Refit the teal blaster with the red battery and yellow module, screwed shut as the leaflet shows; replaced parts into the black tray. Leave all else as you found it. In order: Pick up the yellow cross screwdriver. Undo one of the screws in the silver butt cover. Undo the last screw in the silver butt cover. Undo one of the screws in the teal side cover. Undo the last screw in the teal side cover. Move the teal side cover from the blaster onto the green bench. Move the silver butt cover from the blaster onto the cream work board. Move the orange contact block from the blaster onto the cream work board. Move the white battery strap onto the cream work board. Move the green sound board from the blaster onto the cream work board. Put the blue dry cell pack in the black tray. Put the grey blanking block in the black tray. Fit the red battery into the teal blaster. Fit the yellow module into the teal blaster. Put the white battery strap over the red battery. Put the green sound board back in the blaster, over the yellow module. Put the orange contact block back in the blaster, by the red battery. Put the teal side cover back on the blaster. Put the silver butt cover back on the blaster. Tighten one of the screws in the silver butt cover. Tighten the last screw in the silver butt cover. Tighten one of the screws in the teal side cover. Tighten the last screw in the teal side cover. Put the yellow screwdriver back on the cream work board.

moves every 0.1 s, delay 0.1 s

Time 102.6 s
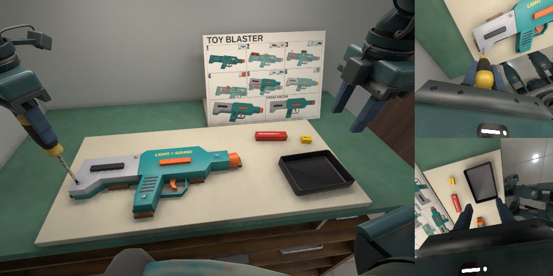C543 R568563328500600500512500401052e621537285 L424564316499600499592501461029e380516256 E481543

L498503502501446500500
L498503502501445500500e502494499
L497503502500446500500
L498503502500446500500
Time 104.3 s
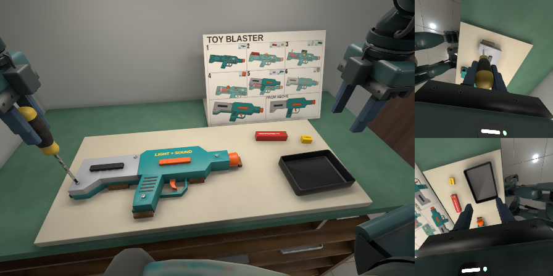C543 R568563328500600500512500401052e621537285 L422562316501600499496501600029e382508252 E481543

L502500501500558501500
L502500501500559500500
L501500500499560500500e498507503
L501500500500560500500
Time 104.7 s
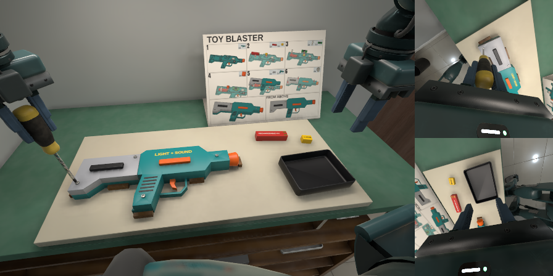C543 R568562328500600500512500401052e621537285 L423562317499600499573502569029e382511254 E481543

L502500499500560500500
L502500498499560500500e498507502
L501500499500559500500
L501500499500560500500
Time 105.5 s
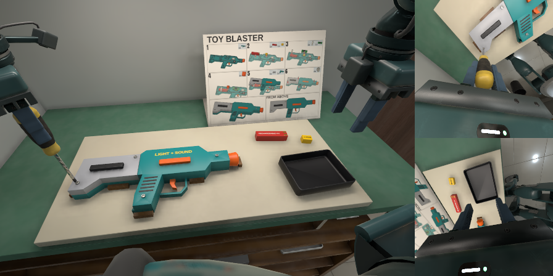C543 R568563328500600500512500401052e621537285 L423562315499600500555501416029e380518255 E481543

L499500499500560500500
L499500499500560500500
L498500499500560500500e498506500
L498500499500559500500
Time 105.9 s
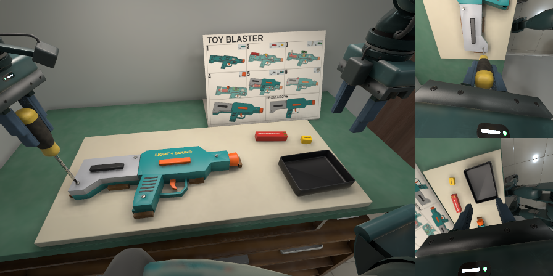C543 R568563328500600500512500401052e621537284 L423563315500600501471501404029e378521255 E481543

L499500500500560500500
L499500500500560500500e499504500
L498500501500560500500
L498500501500556500500
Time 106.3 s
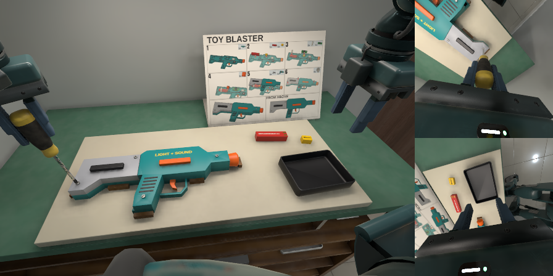C543 R568563328500600500512500401052e621537284 L422562315500600501408501461029e378523255 E481543

L499503501500536500500
L500506500500511500500
L501505499500483500500
L501503499500462500500e500495498
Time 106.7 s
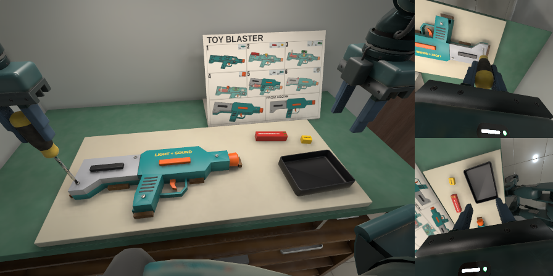C543 R568563328500600500512500401052e621537285 L422563315501600501402501482029e378525255 E481543

L501503499500448500500
L501503500500441500500
L501503500500438500500e502494500
L501503501500437500500
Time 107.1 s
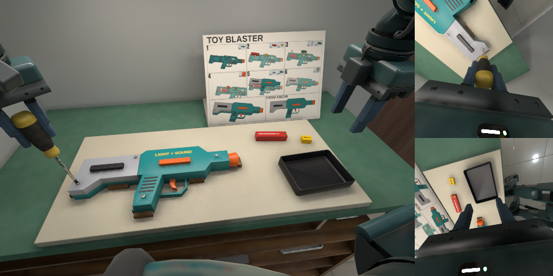C543 R568563328500600500512500401052e621537285 L423563315500600501445501417029e378522255 E481543

L502503501500437500500e503492501
L501503501500437501500
L501503502500438500500
L500503502500438500500e503493501
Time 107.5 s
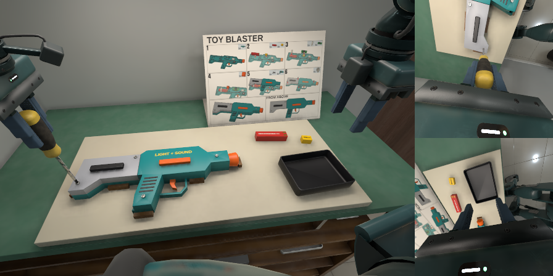C543 R568563328500600500512500401052e621537285 L423563315499600501531501405029e379520255 E481543

L500503502500438500500
L499502502500437500500e503491500
L499502502500437500500
L499502502499437500500
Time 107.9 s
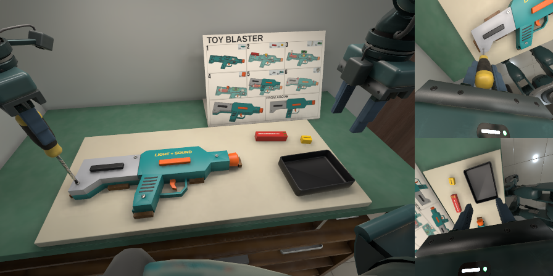C543 R568563328500600500512500401052e621537284 L423564316499600500589501454029e380517255 E481543

L499502502499438500500e504492500
L498502501500437500500
L498502500500437500500
L498502500500438500500e502491498
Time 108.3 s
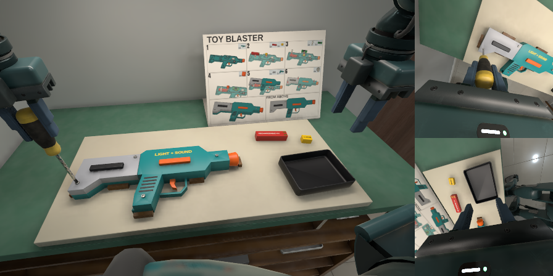C543 R568563328500600500512500401052e621537285 L423563317499600499586501550029e381513254 E481543

L498502500499438500500
L498502500499438500500
L498502499500438500500e502491496
L498502499500442500500
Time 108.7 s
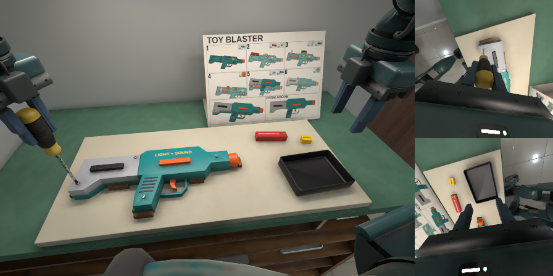C543 R568563328500600500512500401052e621537284 L422563317500600499515501599029e382510253 E481543

L499502499500463500500
L500502500500485500500
L500502500
hold
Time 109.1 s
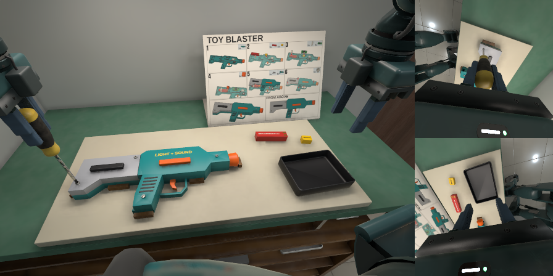C543 R568563328500600500512500401052e621537284 L422563316500600499482501598029e382509252 E481543

hold
L500499500
L500496500500504500500
L500495500500524500500
L501497500500546500500e500504503
L501500501499558500500
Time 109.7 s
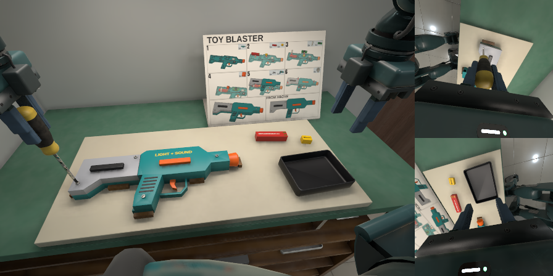C543 R568563328500600500512500401052e621537284 L422562316500600499505501600029e382510253 E481543

L502500501500560500500
L502500500500560500500e499507503
L501500499500559501500
L502500499500560501500
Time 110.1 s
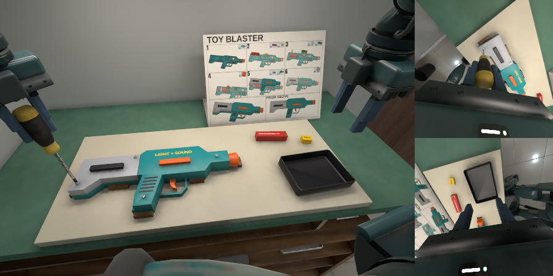C543 R568563328500600500512500401052e621537285 L423562316499600499579501561029e381512254 E481543

L502500499500560500500e498507502
L501500499499560500500
L500500498499560500500
L500500498500560500500e497506500
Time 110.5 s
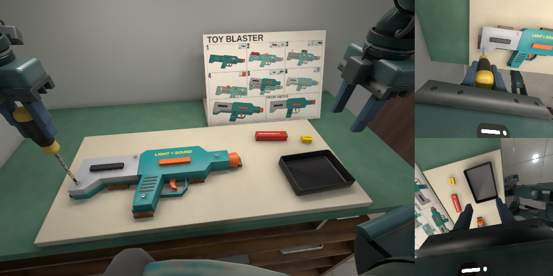C543 R568563328500600500512500401052e621537285 L423562316498600499598501478029e380516255 E481543

L500500498500560500500
L500499499500560500500
L500500499500560500500e498507500
L499500498500560500500
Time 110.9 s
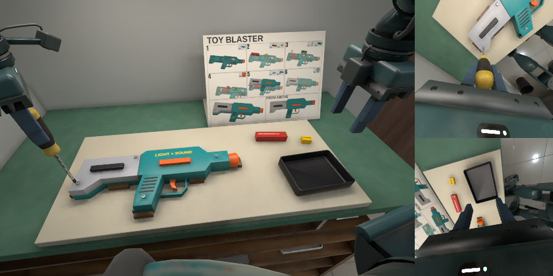C543 R568563328500600500512500401052e621537284 L423562315499600500545501411029e379519255 E481543

L499500498500560500500e498505499
L498500499500559500500
L498500500500560500500
L498500500500560500500e499506501
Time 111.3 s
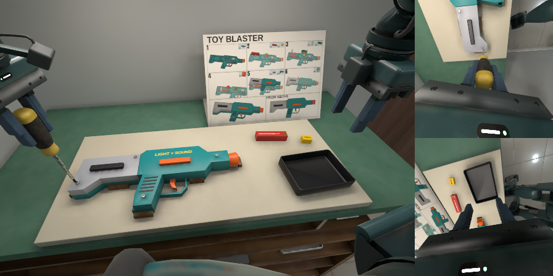C543 R568563328500600500512500401052e621537284 L423562315500600501461501408029e378522255 E481543

L499500500500560500500
L499500500500560500500
L499501501500555500500e500504502
L499503501500535500500
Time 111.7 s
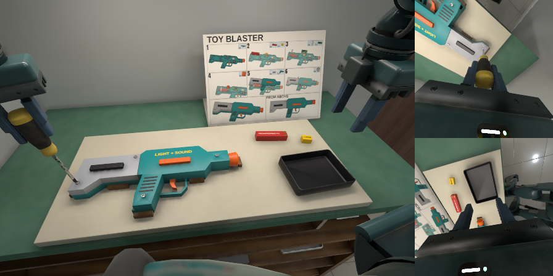C543 R568562328500600500512500401052e621537285 L422562315500600501404501471029e378524255 E481543

L500505500500511500500
L500504499500483500500
L500502499500462500500
L501502499499448500500e500495498
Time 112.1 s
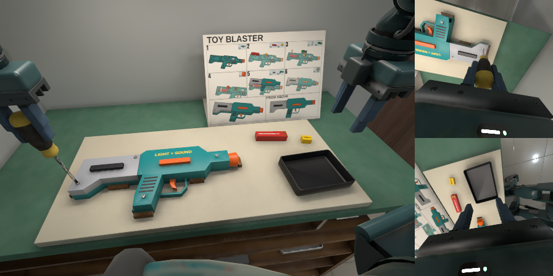C543 R568563328500600500512500401052e621537285 L422563315501600501403501474029e377525255 E481543

L501502500499441500500
L502502500499438501500
L502502500499438501500e502493500
L501502500500437501500
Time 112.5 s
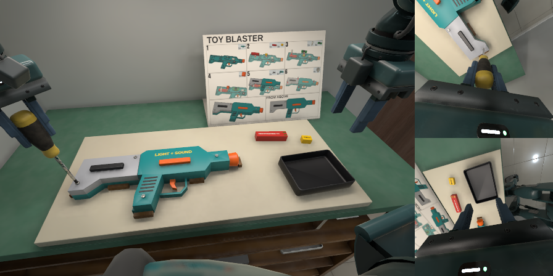C543 R568563328500600500512500401052e621537285 L423563315500600501454501411029e378522255 E481543

L501502501500437500500
L500502502499438500500e503492501
L500502502499438500500
L500503501500438501500
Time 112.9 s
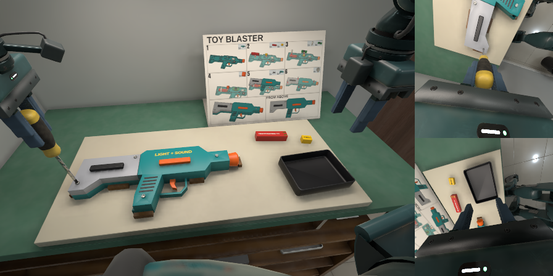C543 R568563328500600500512500401052e621537285 L423563315499600501531501405029e379520255 E481543

L500503501500438501500e503492500
L499503502500438500500
L498503502499438500500
L498503502499438500500e503493500
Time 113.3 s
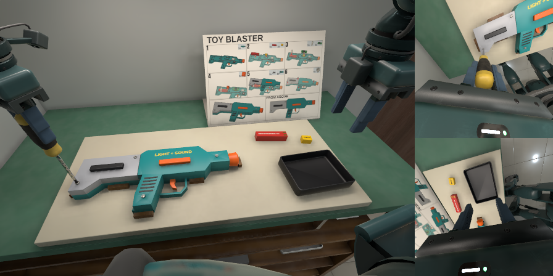C543 R568563328500600500512500401052e621537285 L423563316499600500597501475029e380517255 E481543

L498503501500437501500
L498503500500437501500
L497503500500438500500e502492498
L497503500499438500500
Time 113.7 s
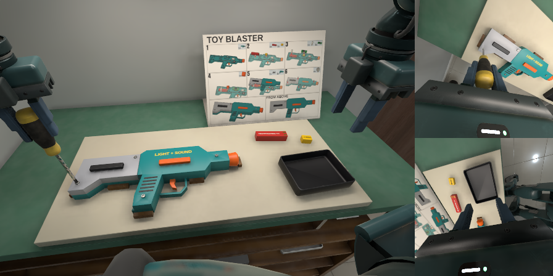C543 R568563328500600500512500401052e621537285 L423563316499600499581501559029e381513254 E481543

L498503500499437500500
L498503499499437501500e502491496
L498503499500441500500
L498503499500463500500
